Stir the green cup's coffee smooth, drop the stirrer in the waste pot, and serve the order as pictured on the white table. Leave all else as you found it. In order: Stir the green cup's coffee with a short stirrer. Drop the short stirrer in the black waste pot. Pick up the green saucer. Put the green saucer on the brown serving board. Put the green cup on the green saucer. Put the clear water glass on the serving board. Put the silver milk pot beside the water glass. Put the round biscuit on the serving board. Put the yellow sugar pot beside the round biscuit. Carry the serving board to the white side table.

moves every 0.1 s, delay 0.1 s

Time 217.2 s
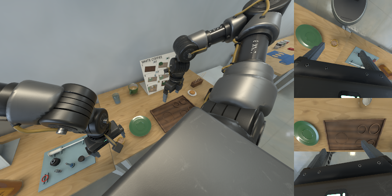C548 R536616359500600500575500566110e590517355 L459617287500600500425500434110e410513272 E459548

hold
R500497500 L500497500
R500490500e500491500 L500491500e500491500
R500482499e500482500 L500482500e500482500
R500475499e500476499 L500475499e500475499
R500473499e501476498 L500473499e499475498
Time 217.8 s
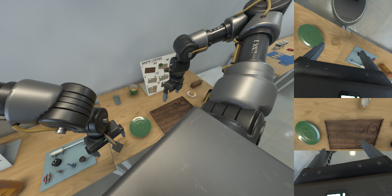C548 R536615359500600500575500566110e590517354 L459617287500600500425500434110e410512272 E459548

R500476500e501477499 L500476499e499477499
R500479500e500479500 L500479500e500479500
R500483500e499481502 L500483500e500481502
R500489500e498486503 L500489500e500487503
hold
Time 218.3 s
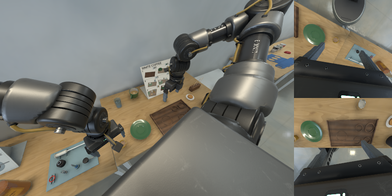C548 R536616359500600500575500566110e590517355 L459617287500600500425500434110e410513272 E459548

hold
hold
L499499500
hold
B499500499
B495500492
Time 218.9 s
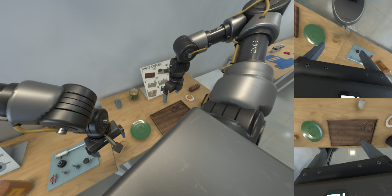C548 R536616359500600500575500566110e590517355 L459618287500600500425500434110e410513272 E459548

B488500480
L502499499 B480501466
B473501455
R505499497 B466502445
R504499497 L504499498 B460502437
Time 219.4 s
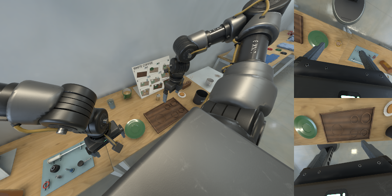C548 R536616359500600500575500566110e594517351 L459618287500600500425500434110e413513272 E459548

B456503428
B453503424
B452504421
R500499499 L500499499 B450504421
B452504422
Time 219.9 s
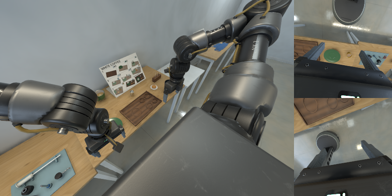C548 R536616359500600500575500566110e595517350 L459618287500600500425500434110e414513273 E459548

B454503427
B458503433
B462502441
B469502450
L497501500 B475501460
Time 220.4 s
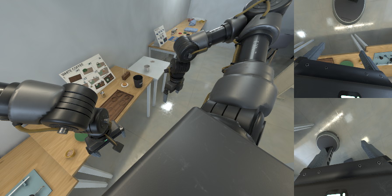C548 R536616359499600500575500566110e589518355 L459617288500600500425500434110e410513273 E459548

R497500501 B482501471
B491501485
R496500502 L496500501 B499500493
R495500502 B507500493
B516500486
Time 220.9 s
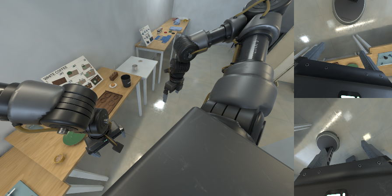C548 R536616360500600500575500566110e589517356 L459617288500600500425500434110e410513273 E459548

L499501501 B525500477
R501501502 L501501502 B533499469
B540499461
R501501501 B548498456
B554498452
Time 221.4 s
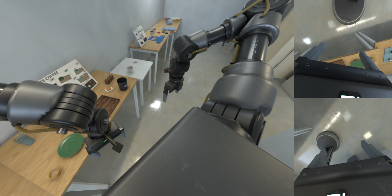C548 R536616360500600500575500566110e590517356 L459617287500600500425500434110e409513277 E459548

R499501501 B560497448
B564497444
B568496441
B571496438
B574496437
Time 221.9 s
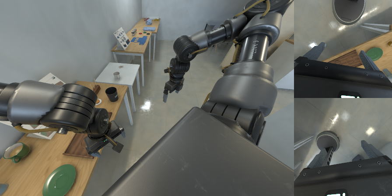C548 R536616359500600500575500566110e591517356 L459618287500600500425500434110e409513278 E459548

B575496436
R500500501 B573496437
B573495436
B571496439
B568496442
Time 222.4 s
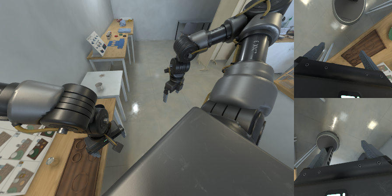C548 R537616359500600500575500566110e591517356 L459618287500600500425500434110e410513277 E459548

B563496447
B558497450
B553497457
R500499499 B546498462
B538498468
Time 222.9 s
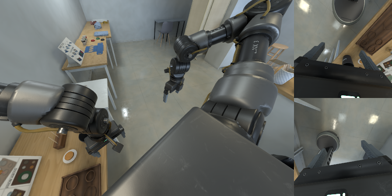C548 R537616359500600500575500566110e591517355 L459618287500600500425500434110e410513275 E459548

B530499475
L501499498 B522499482
R500499497 B514499490
hold
R500499498 B500499506
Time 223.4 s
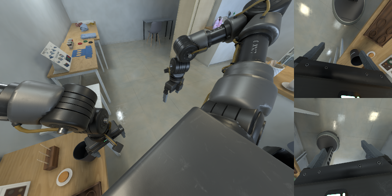C548 R536616359500600500575500566110e589517354 L459618287500600500425500434110e410513272 E459548

B499499516
B500499528
R498500500 L498500500 B500499538
B500499549
B500499558
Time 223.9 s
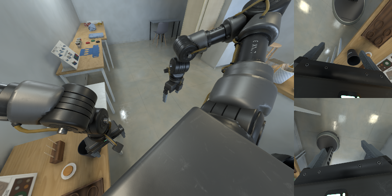C548 R536616359500600500575500566110e586517356 L459617287500600500425500434110e409513270 E459548

R498499499 L499500498 B500499567
B500499573
B500499577
B500499581
L499500500 B500499583
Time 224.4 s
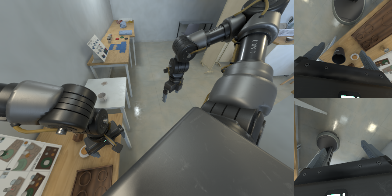C548 R535616359500600500575500566110e585517358 L459617287500600500425500434110e409513269 E459548

B501499582
B501499579
B501499578
B500499572
B500499565
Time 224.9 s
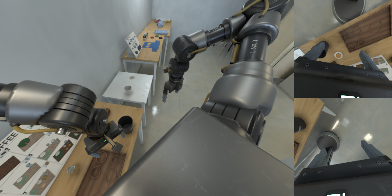C548 R536616359500600500575500566110e589517355 L459618287500600500425500434110e410513272 E459548

B501499556
B501499548
R501500500 B501499539
B501499528
R502500500 L501500500 B501499516
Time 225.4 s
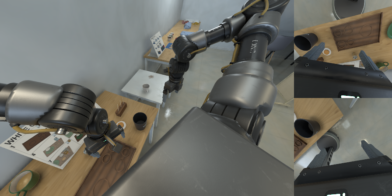C548 R536616359500600500575500566110e588517356 L459618287500600500425500434110e410513272 E459548

L502500500
hold
R502500499
hold
L499500500
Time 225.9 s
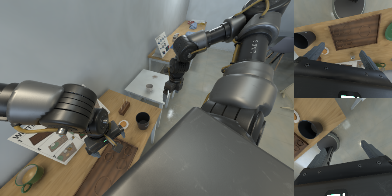C548 R536616359500600500575500566110e589517355 L459618287500600500425500434110e410513272 E459548

hold
hold
hold
B500500500
E513502
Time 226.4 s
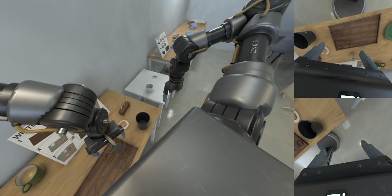C548 R536616359500600500575500566110e590517355 L459618287500600500425500434110e410513272 E459548

E539505
E574509
E607513
E629516
E636517
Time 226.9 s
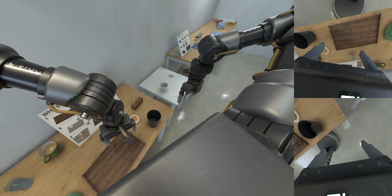C550 R573615342500600500592500540110e622516321 L477617297500600500408500460110e426513298 E477550

E629516
E606513
E570508
hold
hold
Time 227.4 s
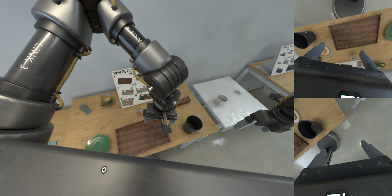C554 R620614285500600500599500483110e650515241 L515616299500600500401500517110e473511328 E510554

hold
hold
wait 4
R501500500
R503500500501501500500
R506500501502502500500e502502491
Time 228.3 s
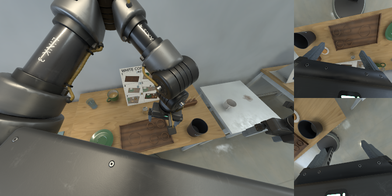C554 R622614281500600500598500480110e651516235 L517616299500600500402500520110e476511328 E511554

R508500501503503500500e502501488
R510500501504503500500e502502485
R511501501505504501500e503505482
R513502502506504501500e503507480
R514502502506504501500e503508479
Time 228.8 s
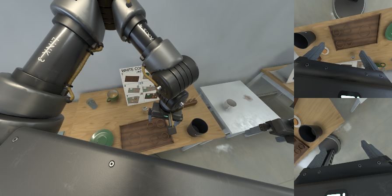C554 R626615282499600507597503475110e652518228 L517616299500600500402500520110e476511329 E511554

R514504502506505501500e504513478
R514505503507505501500e504515478
R513508504507504501500e505518478
R513509505507504502500
R511511506508504502500
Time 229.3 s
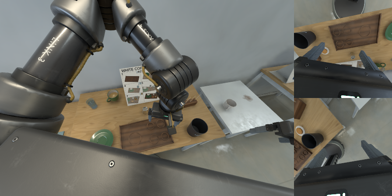C554 R634617284498598519594508468110e654526217 L517616299500600500402500520110e476511329 E511554

R509512509508503502500e504525484
R507515511508502502500e504529488
R505516514508502502500e504531491
R502517516507501502500e504530494
R499516519507500501500e504530499
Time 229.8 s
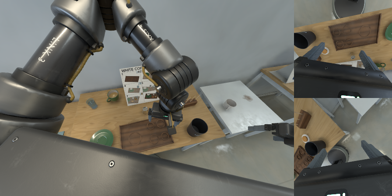C554 R637625289495595532592517466110e656540211 L517616299500600500402500520110e476511329 E511554

R497517522507498501500e504529503
R496516524507497500500e504525508
R494515526506496500500e502524513
R493513528506496499500e502524516
R492511529505495498500e502520519 Le500501500
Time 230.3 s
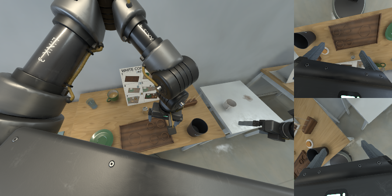C554 R636633301492590542594522472110e657554216 L517616299500600500402500520110e476511329 E511554

R492509529505495497500e502515521
R493505532505494496500e502511523
R493505531505493495500e501508525
R495503527504494494500e500505523
R496500526504494494500e500501522
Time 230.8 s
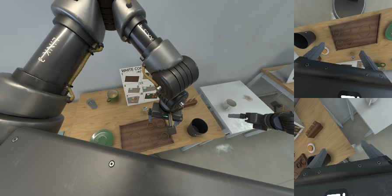C554 R632637315492587549597518483110e658559227 L517616299500600500402500520110e476512329 E511554

R497499524503494494500e499501522
R499497522503495493500e499499520
R499497520502496494500e499498519
R500496518502496494500e499495517
R501496515502496495500e499495513
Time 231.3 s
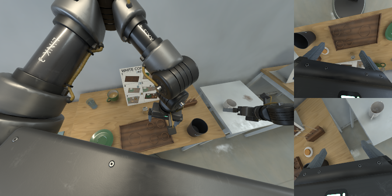C554 R632636327497585552599508493110e657558237 L517616299500600500402500520110e476511329 E511554

R502495512502497495500e499493511
R502496509501498496500
R501496508501498497500
hold
R500499502501500499500
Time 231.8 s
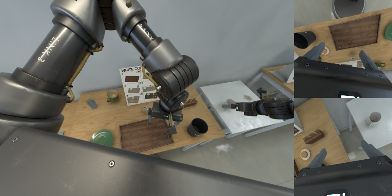C554 R632634332501584554600501498110e657556241 L517616299500600500402500520110e476511329 E511554

hold
hold
L500500500500499500460
L504501504498496500460
L511503510495491500460
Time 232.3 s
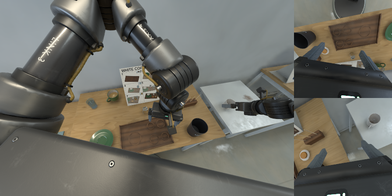C554 R632634333501584555600500498110e657556241 L518616299500600499402500518100e475512329 E511554

L521506520491483499460
L530509528488476497460
L536511533487471496462
L539511534487469494500
L540510535487469493500
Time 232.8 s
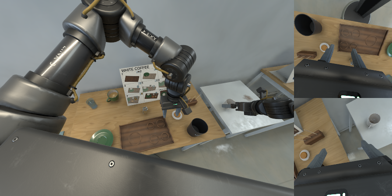C554 R632634333501584555600500498110e657556241 L533620312509598481403504476040e471525336 E511554

L541510535487468491500
L541510536488468490500
L541510537490468488500
L542511538491468487500
L542513539492467487500
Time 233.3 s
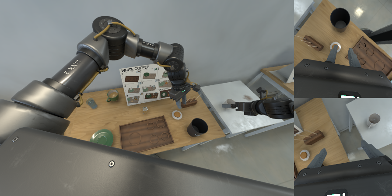C554 R632634333501584555600500498110e657556241 L554625331539589474432509427034e467544341 E511554

L542514539494468486500
L541514540496468485500
L540514540497468485500
L537513538498470486500
L528509529499477489500
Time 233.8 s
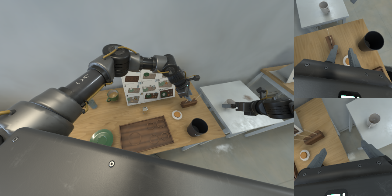C554 R632634333501584555600500498110e657556241 L575634353568573499486511402034e469564340 E511554

L519505519500484492500
L510501508501492495500
L504500502501497498500
hold
hold
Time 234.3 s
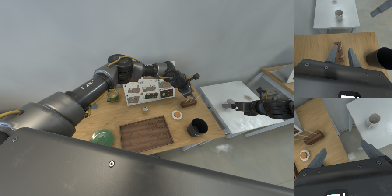C554 R632634333501584555600500498110e657556241 L579635356571570506497512401034e470569339 E511554

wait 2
L500504499
L500510499
L499518499
L499523500
L500523500
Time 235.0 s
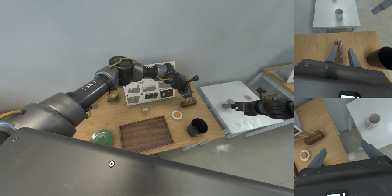C554 R632634333501584555600500498110e657556241 L578641356571570506497512401034e471573338 E511554

L500519500
L500513500
L499508500
L500503500
hold
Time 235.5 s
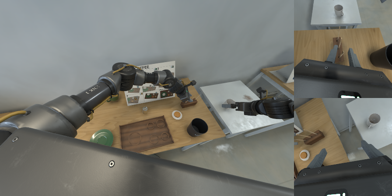C554 R632634333501584555600500498110e657556241 L578647356571570506497512401034e472577336 E511554

hold
L500500500500500500466
hold
hold
hold
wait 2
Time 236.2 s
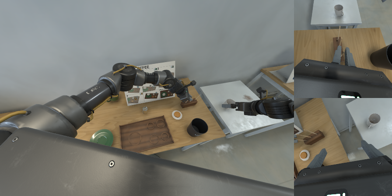C554 R632634333501584555600500498110e657556241 L579647356571570506497512401001e472577336 E511554

L499499500
L499495499
L500489499
L501478498
L500470496
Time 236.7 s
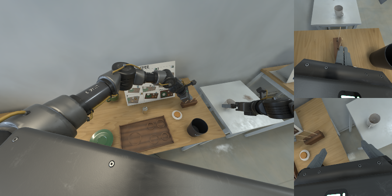C554 R632634333501584555600500498110e657556241 L579644356571570506497512401001e471574337 E511554

L499465495
L495466496500499500500
L483472499499496500500
L469481502499494500500
L454488506499492500500
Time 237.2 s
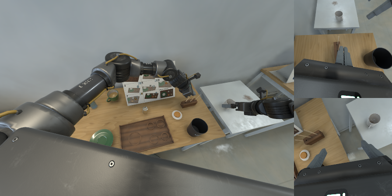C554 R632634333501584555600500498110e656556241 L574629354571570509501512401001e462566342 E511554

L445493507499491500500
L441495507498490500500
L440497507498489500500e444496506
L442497507498489500500
L441497506499490500500
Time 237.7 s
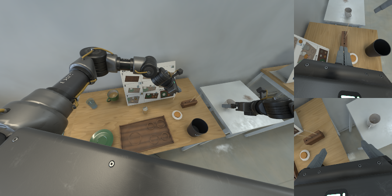C554 R632634333501584555600500498110e657556241 L547626358569570519518510402001e435564346 E511554

R500500500 L441498503499490500500
L441498500498490500500
L440499498498490500500
L440499497498490500500e446495487
L441499496498489500500e448495484
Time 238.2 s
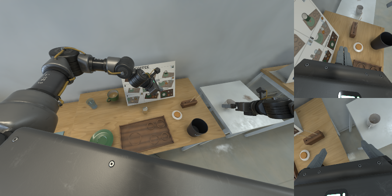C554 R632634333501584555600500498110e657556241 L517624358565570530535507407001e407563342 E511554

L441499497499489500500e448494481
L441500496499490500500
L440499497499490499500
L440499497498490499500
L441499498498490500500
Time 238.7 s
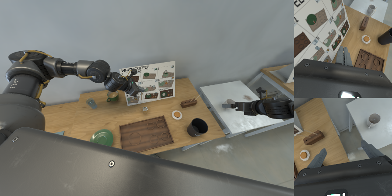C554 R632634333501584555600500498110e657556241 L484623356559570541553505415001e380561329 E511554

L443499504499490500500
L445500512499490499500
L448501522499490499500e466494466
L448501529499490499500e474492470
L450501532499490500500
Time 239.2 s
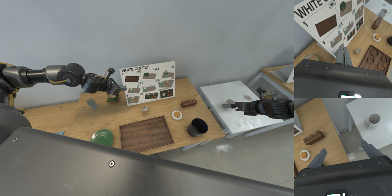C554 R632634333501584555600500498110e657556241 L458623362552570548566502425001e361559311 E511554

L450501532499490500500
L451501531499490499500
L454501528499491499500
L464500522500493499500
L477499515500495500500
